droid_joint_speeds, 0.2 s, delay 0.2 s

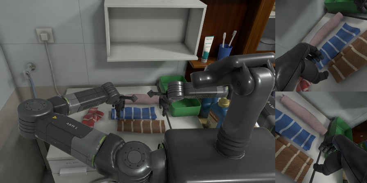R joints 93 11 -95 96 52 -82 88, 500 50 99, 0 0 -100, 100 2 0, 43, tips 15 18 125, 21 76 126, 4 76 126, -13 77 122, -27 79 109. L joints 107 65 -114 114 64 -48 47, 493 270 95, 2 -1 -100, -97 23 -2, 37, tips 15 -21 124, 21 -73 125, 4 -73 126, -13 -73 122, -28 -75 109. Torso joints 293. Base. Camera -301 249 786, 81 -7 -58, -6 -100 3

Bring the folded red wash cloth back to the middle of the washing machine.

[0.03, 0.25, 0.06, 0.04, 0.13, 0.08, -0.31, 0.54, 0.000, 0.000, 0.000, 0.000, 0.000, 0.000, 0.000, 0.000, 0.000, 0.000, 0.000, 0.000, 0.000, 0.000, 0.000, 0.00, 0.49, 0.04, 0.19, -0.15, 0.00, -0.05, 0.60, 0.000, 0.000, 0.000, 0.000, 0.000, 0.000, 0.000, 0.000, 0.000, 0.000, 0.000, 0.000, 0.000, 0.000, 0.000, 0.000, 0.000, 0.000, 0.00]
